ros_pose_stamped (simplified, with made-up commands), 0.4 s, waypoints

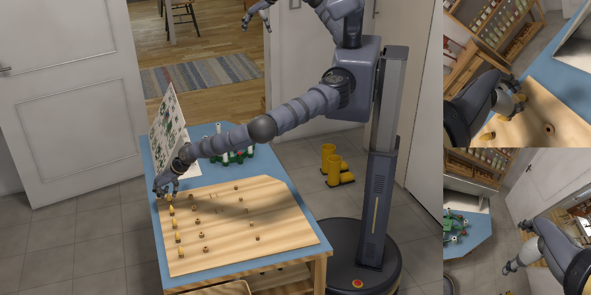R 481 -166 480, 0 0 -100, 100 0 0, 96, tips 15 -12 123, 21 106 124, 4 106 125, -13 107 122, -28 104 102. L 638 527 51, 0 0 -100, -96 -29 0, 27, tips 15 -26 124, 24 -68 125, 6 -68 125, -10 -40 66, -21 -39 59. Base. Camera -154 1746 1161, 35 -77 -54, -93 -36 -8
right_pose: {position: {x: 0.4814, y: -0.1665, z: 0.4805}, orientation: {x: -0.707, y: -0.707, z: 0.000, w: 0.000}}
right_gripper: {position: 0.0960}
right_thumb: {thumb_x: 0.0149, thumb_y: -0.0120, thumb_z: 0.1231}
right_index: {index_x: 0.0211, index_y: 0.1056, index_z: 0.1242}
right_middle: {middle_x: 0.0039, middle_y: 0.1063, middle_z: 0.1253}
right_ring: {ring_x: -0.0125, ring_y: 0.1067, ring_z: 0.1216}
right_little: {little_x: -0.0281, little_y: 0.1044, little_z: 0.1022}
left_pose: {position: {x: 0.6382, y: 0.5267, z: 0.0510}, orientation: {x: 0.802, y: -0.598, z: 0.000, w: 0.001}}
left_gripper: {position: 0.0273}
left_thumb: {thumb_x: 0.0149, thumb_y: -0.0259, thumb_z: 0.1240}
left_index: {index_x: 0.0236, index_y: -0.0685, index_z: 0.1249}
left_middle: {middle_x: 0.0057, middle_y: -0.0679, middle_z: 0.1250}
left_ring: {ring_x: -0.0097, ring_y: -0.0403, ring_z: 0.0658}
left_little: {little_x: -0.0209, little_y: -0.0395, little_z: 0.0592}
base: {forward: 0.0000, left: 0.0000, turn_left: 0.000}

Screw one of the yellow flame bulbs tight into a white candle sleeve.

right_pose: {position: {x: 0.4812, y: -0.1666, z: 0.4805}, orientation: {x: -0.707, y: -0.707, z: 0.000, w: 0.000}}
left_pose: {position: {x: 0.6381, y: 0.5267, z: 0.0366}, orientation: {x: 0.802, y: -0.598, z: 0.000, w: 0.000}}
left_gripper: {position: 0.0225}
left_thumb: {thumb_x: 0.0149, thumb_y: -0.0289, thumb_z: 0.1240}
left_index: {index_x: 0.0236, index_y: -0.0675, index_z: 0.1249}
left_middle: {middle_x: 0.0059, middle_y: -0.0656, middle_z: 0.1250}
left_ring: {ring_x: -0.0099, ring_y: -0.0407, ring_z: 0.0660}
left_little: {little_x: -0.0213, little_y: -0.0392, little_z: 0.0594}
base: {forward: -0.0002, left: 0.0000, turn_left: 0.000}
